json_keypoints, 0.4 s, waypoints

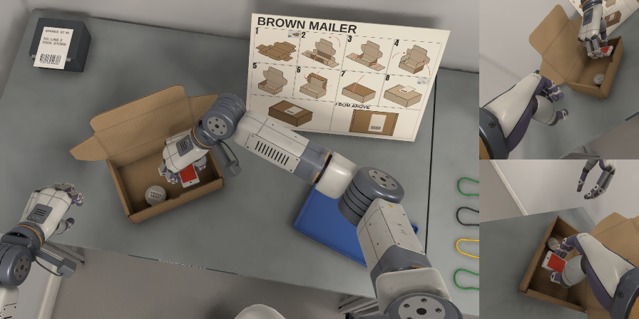R 532 20 86, -1 0 -100, -4 100 0, 36, tips 15 22 124, 24 72 125, 6 72 125, -10 43 56, -22 42 51. L 494 269 158, 18 -11 -98, -82 53 -21, 26, tips 15 -26 125, 21 -67 126, 4 -67 125, -12 -68 122, -27 -70 109. Camera 129 4 1245, 32 -9 -94, -29 -96 -1
{"right": {"points": [533.6, 19.9, 206.3, 533.6, -8.2, 86.4, 531.3, 47.5, 86.3], "thumb": [15.3, 21.6, 123.9], "index": [24.0, 72.0, 125.1], "middle": [6.0, 72.5, 124.9], "ring": [-10.0, 42.6, 55.9], "little": [-21.9, 42.2, 51.2]}, "left": {"points": [473.0, 282.6, 275.6, 475.1, 281.2, 153.5, 513.0, 256.5, 163.2], "thumb": [14.7, -26.0, 124.6], "index": [20.5, -67.2, 125.8], "middle": [4.4, -67.3, 125.5], "ring": [-12.2, -67.8, 121.6], "little": [-27.3, -69.6, 109.0]}}

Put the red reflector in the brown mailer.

{"right": {"points": [532.9, 18.1, 142.8, 533.2, -3.1, 22.8, 531.6, 39.1, 22.8], "thumb": [16.3, 32.4, 122.0], "index": [23.1, 66.9, 124.1], "middle": [5.7, 67.6, 123.7], "ring": [-9.6, 41.4, 57.1], "little": [-21.3, 41.3, 51.9]}, "left": {"points": [472.8, 281.0, 275.3, 474.9, 279.5, 153.1, 512.8, 254.7, 162.9], "thumb": [14.9, -26.3, 124.9], "index": [20.6, -68.0, 125.8], "middle": [4.4, -67.2, 125.5], "ring": [-12.2, -67.9, 121.5], "little": [-27.4, -69.8, 109.0]}}
